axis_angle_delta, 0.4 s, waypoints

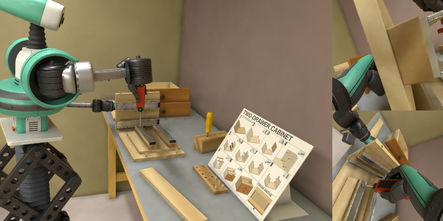R 515 118 218, 33 -22 -92, 49 87 -3, 36, tips 15 19 125, 21 69 125, 4 70 125, -12 70 121, -28 64 109. L 581 276 87, 69 -32 -65, -72 -15 -68, 10, tips 17 -29 106, 18 -65 108, 7 -44 74, -10 -40 66, -21 -39 60. Base. Camera -214 -1255 646, 52 80 -30, 84 -53 5

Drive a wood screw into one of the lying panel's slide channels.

right position: -0.1 0.0 0.3; rotation: 0.10 -0.98 -0.16 0.1; gripper: 2.1; thumb: 0.3 4.4 -1.7; index: -0.1 -2.4 -0.8; middle: 0.1 -1.3 -0.5; ring: 0.0 -0.5 -0.1; little: 0.1 -0.1 0.0
left position: 0.0 0.0 0.0; gripper: 1.0; thumb: 0.0 0.1 0.0; index: 0.0 0.0 0.0; middle: 0.0 0.0 0.0; ring: 0.0 0.0 0.0; little: 0.0 0.0 -0.1
base: 0.0 0.0 0.0
